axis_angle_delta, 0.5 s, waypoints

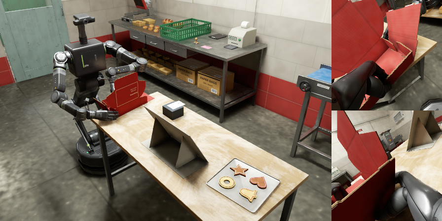R 546 -102 867, -40 82 -40, 89 46 6, 95, tips 16 -8 123, 21 97 126, 4 106 125, -12 107 121, -28 103 103. L 406 9 871, -11 -4 -99, -98 14 11, 0, tips 15 -37 124, 20 -51 125, 4 -48 123, -12 -47 121, -28 -49 109. Base. Camera 2184 -841 1879, -69 52 -50, 62 78 -4

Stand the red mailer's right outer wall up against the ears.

right position: 0.3 2.6 1.6; rotation: 0.13 0.98 -0.12 16.2; gripper: 9.2; thumb: 0.1 0.1 0.1; index: 0.0 -0.3 0.0; middle: 0.0 0.0 0.0; ring: 0.0 0.0 0.0; little: 0.0 0.1 -0.1
left position: 0.0 0.0 -0.1; rotation: -0.02 0.87 -0.49 1.8; thumb: 0.0 -3.1 -1.5; index: -0.1 2.1 -1.1; middle: 0.0 0.6 -0.3; ring: 0.0 -0.1 0.1; little: 0.0 -0.1 0.0
base: 0.1 0.0 0.0
